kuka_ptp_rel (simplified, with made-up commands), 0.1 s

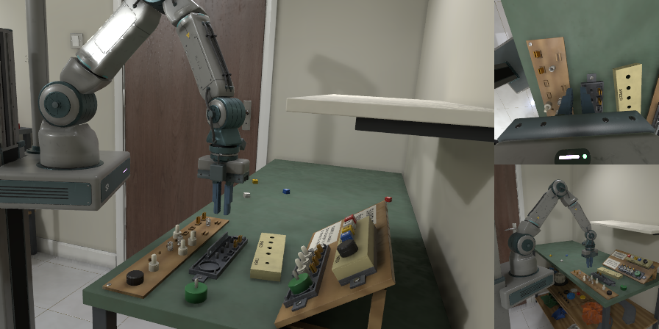R joints 6 35 -22 117 24 31 -113, 468 -180 872, 1 0 -100, 93 -37 1, 14. Torso joints 536. Base. Camera 451 -1057 1164, 8 98 -20, 100 -7 6

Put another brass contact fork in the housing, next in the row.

PTP_REL {A1 -2.32, A2 -1.37, A3 0.46, A4 3.07, A5 0.12, A6 -1.91, A7 2.00}
